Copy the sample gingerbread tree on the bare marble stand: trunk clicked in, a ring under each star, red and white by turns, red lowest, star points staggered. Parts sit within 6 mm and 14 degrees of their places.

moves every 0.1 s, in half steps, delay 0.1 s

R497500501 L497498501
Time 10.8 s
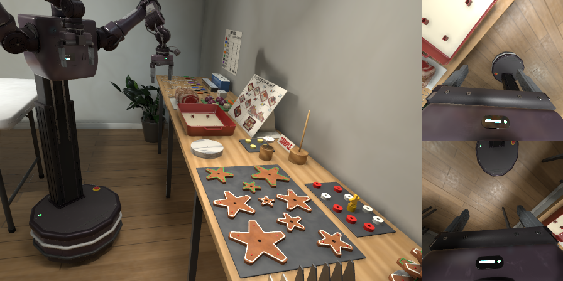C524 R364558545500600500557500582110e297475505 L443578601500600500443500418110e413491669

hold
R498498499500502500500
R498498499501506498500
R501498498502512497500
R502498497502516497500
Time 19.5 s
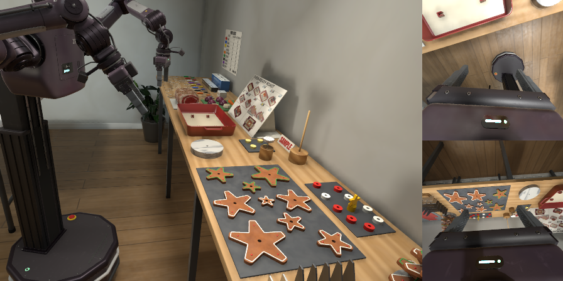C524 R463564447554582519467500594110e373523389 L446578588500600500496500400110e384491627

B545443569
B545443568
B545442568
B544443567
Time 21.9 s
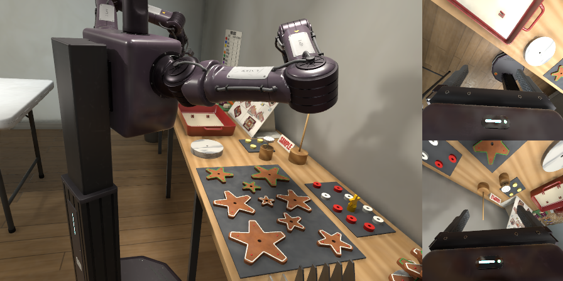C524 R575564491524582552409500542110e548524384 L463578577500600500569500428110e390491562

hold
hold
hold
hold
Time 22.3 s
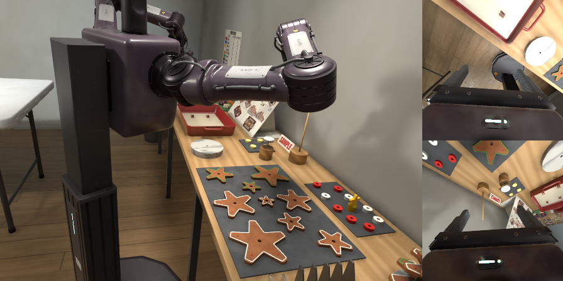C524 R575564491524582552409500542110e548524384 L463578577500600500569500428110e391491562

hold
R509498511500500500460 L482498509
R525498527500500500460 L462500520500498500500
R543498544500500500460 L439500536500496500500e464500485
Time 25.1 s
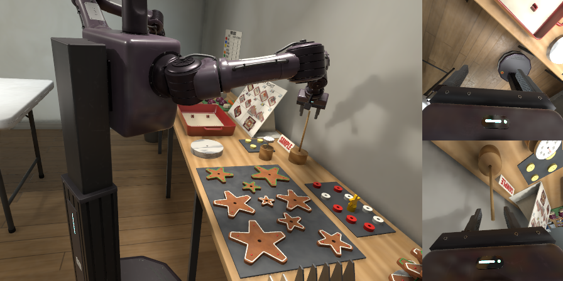C524 R612586533523582552408500540050e559520431 L435578592500600500572500431110e373491552

R501508506
hold
R498498496
R498498496500500500460
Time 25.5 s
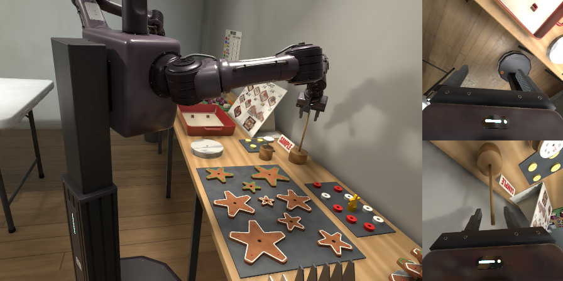C524 R613588534523582552408500540050e559521432 L435578592500600500572500431110e373491552

R499498497500500500460
R499498497500500500460
hold
hold
R497498498500500500462
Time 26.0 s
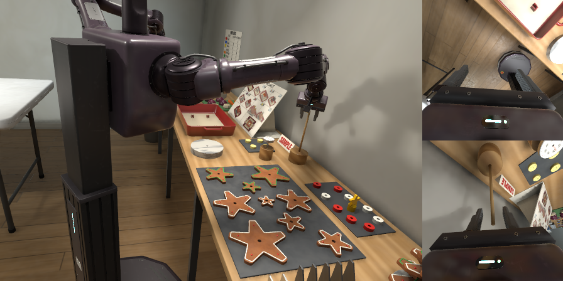C524 R613587534523582552408500540030e559521432 L435578592500600500572500431110e373491552

hold
hold
R499498497
hold
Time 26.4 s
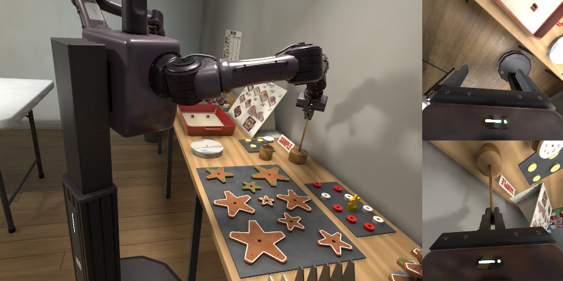C524 R613587534523582552408500540007e559521432 L435578592500600500572500431110e373491552

hold
hold
R499480497
R499458497
R498438496
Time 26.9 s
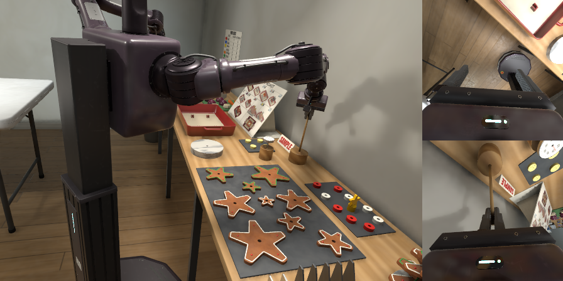C524 R613585534523582552408500540007e559519432 L435578592500600500572500431110e373491552

R494430498
R480430498500496500500
R461434500500492500500
R435442499500486500500e491470484
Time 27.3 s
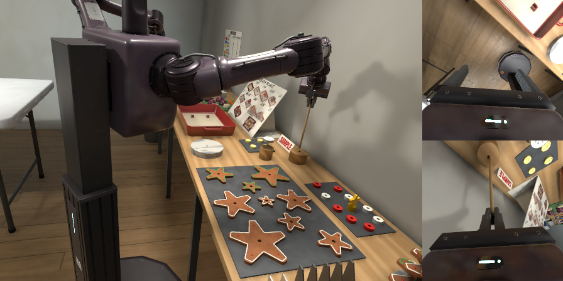C524 R610570534522582553407500538007e557513431 L435578592500600500572500431110e373491552

R412448500500482500500e492470480
R402450498500480500500e492476480
R401452500500478500500
R402454501499478502500
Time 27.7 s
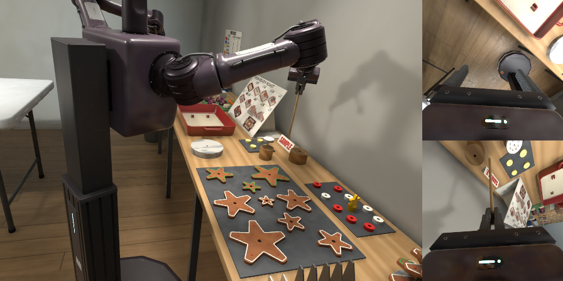C524 R591559535515582555403501525007e555508425 L435578592500600500572500431110e373491552

R402458501499478502500
R398468500499476502500
R395478498502476501500e495488494
R392494498502476501500
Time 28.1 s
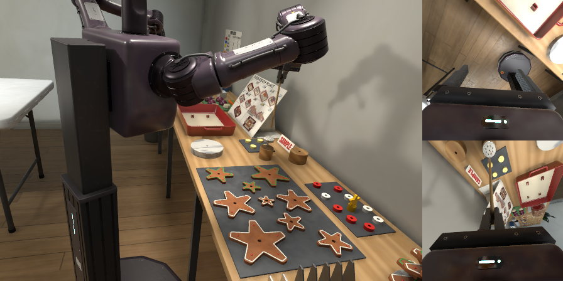C524 R569551536505582557400500508007e554505422 L435578592500600500572500431110e373491552

R392510498500476500500
R396526499500476500500
R399536499501476503500
R402544498501478503500e505510513
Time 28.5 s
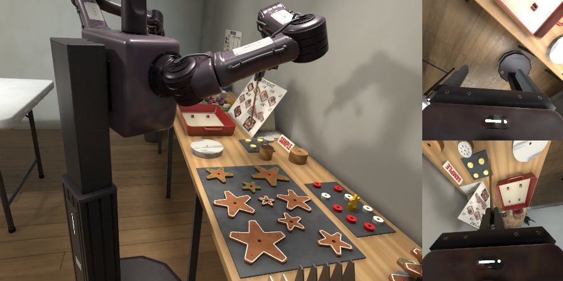C524 R546554537495582557400501490007e555506423 L435578592500600500572500431110e373491552

R405548498500478500500e505508518
R406550496500478500500e503510524
R407550497500480500500
R412546498500482500500
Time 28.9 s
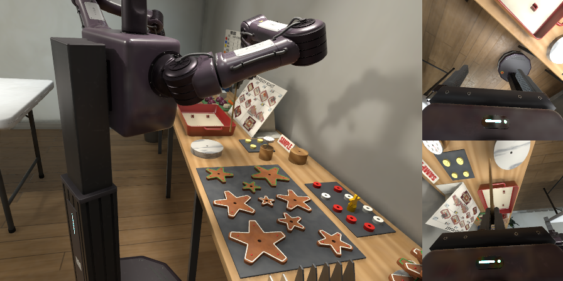C524 R525565537485582555403500474007e556508427 L435578592500600500572500431110e373491552

R417542497502484501500
R435536496502490501500
R451530498
R471526497500498500500
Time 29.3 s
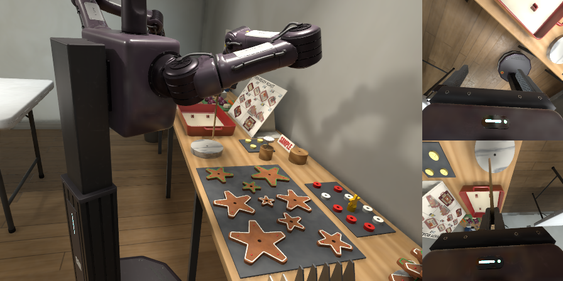C524 R509574538480582554406500465007e556510434 L435578592500600500572500431110e373491552

R488522496
R496514495
hold
hold
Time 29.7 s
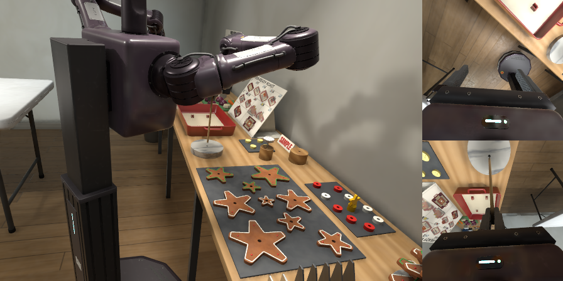C524 R506579538480582553407500464007e556512435 L435578592500600500572500431110e373491552

hold
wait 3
R502498497
hold
hold
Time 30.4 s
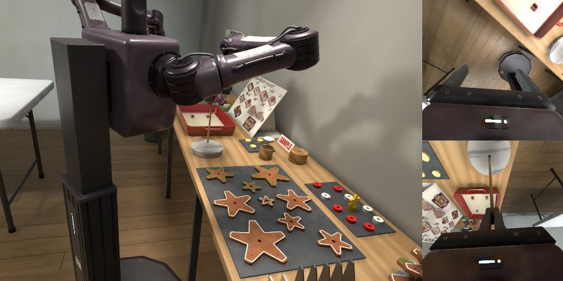C524 R506578538480582553407500464007e556512435 L435578592500600500572500431110e373491552

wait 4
R499502497e498496503
R498504499
R497506501
R496506502
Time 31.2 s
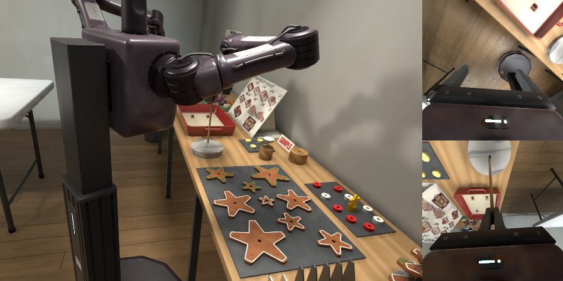C524 R506579538480582553407500464007e556511436 L435578592500600500572500431110e373491552

R498506503
R499506502
R497508501
R497508498
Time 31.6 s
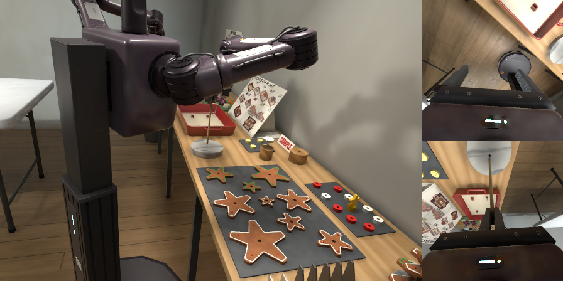C524 R505581539480582553407500464007e556512438 L435578592500600500572500431110e373491552

R499508497
R501508496
R501508496
R501512496
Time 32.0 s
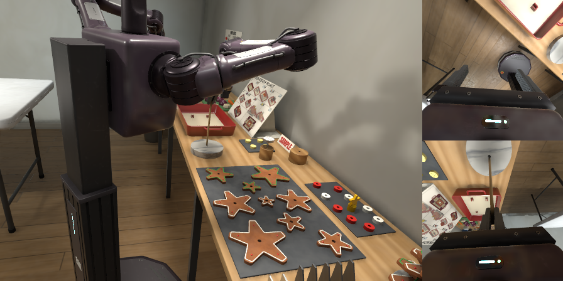C524 R505582539480582554407500464007e556513438 L435578592500600500572500431110e373490552

R499498497
hold
hold
hold
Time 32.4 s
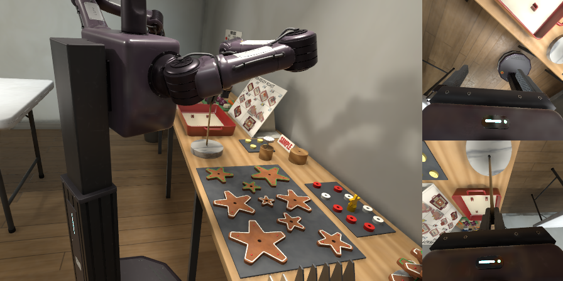C524 R505582539480582553407500464007e556513438 L435578592500600500572500431110e373491552

hold
hold
hold
hold
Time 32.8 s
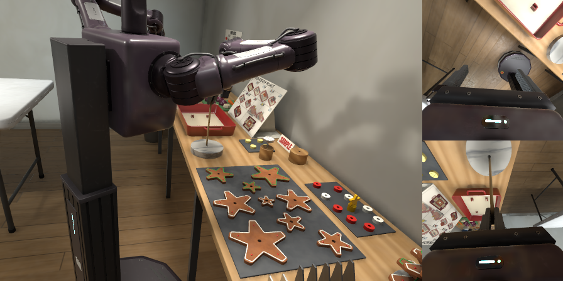C524 R505582539480582553407500464007e556513438 L435578592500600500572500431110e373491552

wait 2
R501492496
R502490494
R503494492
R502498489
